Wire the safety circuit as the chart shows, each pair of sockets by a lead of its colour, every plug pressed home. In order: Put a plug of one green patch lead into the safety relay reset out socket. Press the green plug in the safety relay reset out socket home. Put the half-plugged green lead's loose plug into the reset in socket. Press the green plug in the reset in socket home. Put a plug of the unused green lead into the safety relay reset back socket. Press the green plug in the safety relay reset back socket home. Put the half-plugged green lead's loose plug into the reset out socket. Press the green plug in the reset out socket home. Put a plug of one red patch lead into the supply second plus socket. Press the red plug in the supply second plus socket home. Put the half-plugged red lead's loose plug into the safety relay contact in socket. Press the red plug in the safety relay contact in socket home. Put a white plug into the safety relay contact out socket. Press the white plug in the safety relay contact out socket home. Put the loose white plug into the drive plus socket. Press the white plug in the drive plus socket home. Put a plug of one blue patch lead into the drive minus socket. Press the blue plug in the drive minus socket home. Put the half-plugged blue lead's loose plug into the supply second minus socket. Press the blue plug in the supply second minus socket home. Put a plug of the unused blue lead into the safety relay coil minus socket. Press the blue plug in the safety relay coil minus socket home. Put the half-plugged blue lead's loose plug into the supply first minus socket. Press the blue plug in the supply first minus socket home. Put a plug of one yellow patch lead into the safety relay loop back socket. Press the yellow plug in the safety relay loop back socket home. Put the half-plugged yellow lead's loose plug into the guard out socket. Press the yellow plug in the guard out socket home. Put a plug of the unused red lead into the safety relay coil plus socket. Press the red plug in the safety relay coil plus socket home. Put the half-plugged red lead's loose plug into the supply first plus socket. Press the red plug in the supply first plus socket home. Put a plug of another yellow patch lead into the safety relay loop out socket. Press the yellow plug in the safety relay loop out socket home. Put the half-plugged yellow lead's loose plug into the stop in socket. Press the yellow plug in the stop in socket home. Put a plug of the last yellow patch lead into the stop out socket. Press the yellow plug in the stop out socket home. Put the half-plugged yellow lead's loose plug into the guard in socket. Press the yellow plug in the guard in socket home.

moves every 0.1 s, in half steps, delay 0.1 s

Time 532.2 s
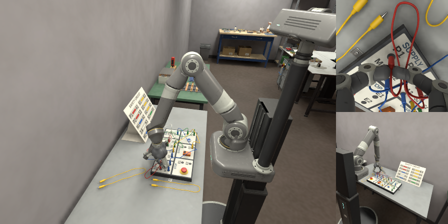C530 R494726475511599509438500578001t500486658i530625657m500510661r470622660e529568477

R500500500t500515490i500495505m500476483r500498502
Rt500521485i500491507m500468474r500494505
Rt500520487i500491507m500469476r500492506
R500504500t500517489i500492506m500473480r500490507
R502512501t500514491i500492505m500477484r500492506
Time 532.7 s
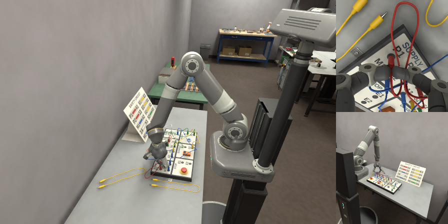C530 R494726475511599509438500578000t500486658i530615664m500509661r470614666e529568477

R501518503t500514492i500492505m500477485r500492505
R501526503t500516490i500492505m500474482r500493504
R504530501t500518488i500492505m500471479r500497502
R502530501t500520487i500492505m500468476r500496502
R500532500t500522485i500493504m500465473
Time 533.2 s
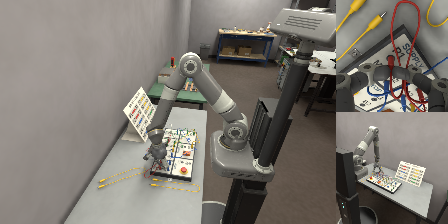C530 R495728476510599509438500578001t500486657i530603672m500510660r470605672e528570477

Rt500523485m500464472r500498501
R500530500r500498501
Rm500464473r500498501
hold
R500522500t500521488i500502499m500467477r500501499
R500508500500500500500t500509495i500512493m500483489r500512493
R502502501t500496500i500516490m500503499r500520486
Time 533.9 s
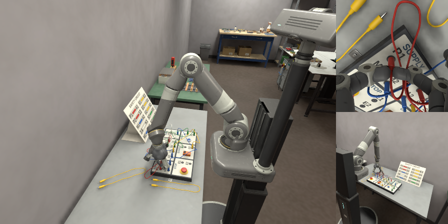C530 R495728476510599509438499578001t500486657i530599675m500510659r470601674e528569477

R502502501t500491502i500522485m500512501r500520486
R500484500t500489502m500514501
R500452500i500511491m500511502r500507494
R487432494497502508500t500497500i500504496m500503500
R461432485495506521500r500502498
